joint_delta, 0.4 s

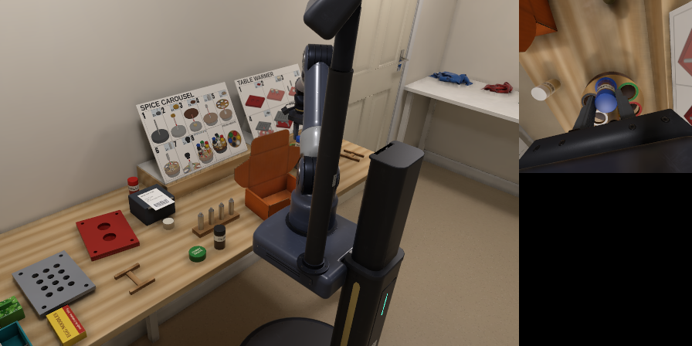R joints 47 47 71 -1 63 45, 418 -389 144, -1 0 -100, 100 -4 -1, 37. Torso joints 583. Base. Camera -522 916 902, 57 -65 -50, -73 -68 5

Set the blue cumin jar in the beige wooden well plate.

R500522510500468500489 B500500500
